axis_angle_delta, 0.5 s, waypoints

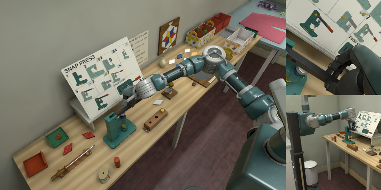R 632 -46 1032, 0 -5 -100, 98 -20 1, 8, tips 16 34 124, 24 57 126, 7 57 125, -10 43 56, -22 42 51. Base. Camera 229 399 1771, 39 -54 -75, -80 -60 1

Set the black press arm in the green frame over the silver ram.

position: 0.7 0.7 0.1; rotation: 0.02 -0.14 0.99 2.5; gripper: 0.0; thumb: 0.2 1.9 -0.7; index: -0.3 -1.1 -0.4; middle: -0.1 -0.7 -0.3; ring: 0.0 0.0 0.0; little: 0.0 0.0 0.0
base: 0.0 0.0 0.0
